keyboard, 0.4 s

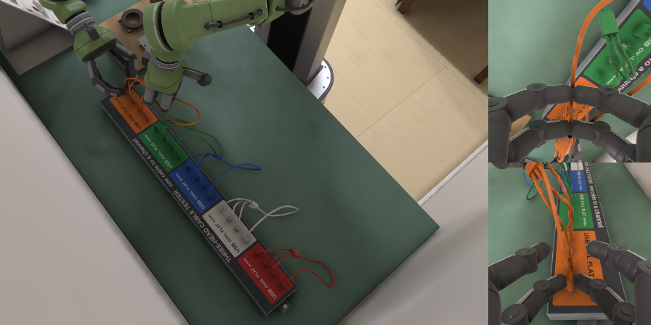R -224 908 533, 56 48 -67, -77 1 -64, 33, tips 18 -25 146, 18 24 146, -18 10 147, -18 -10 147. L -123 851 484, -15 99 5, -30 0 -95, 0, tips 18 9 132, 18 -5 132, -18 -6 132, -18 7 132. Base. Camera 980, 6 93 36, 100 -6 0

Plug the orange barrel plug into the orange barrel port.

R> a1 f2 w1 x1 L> f4
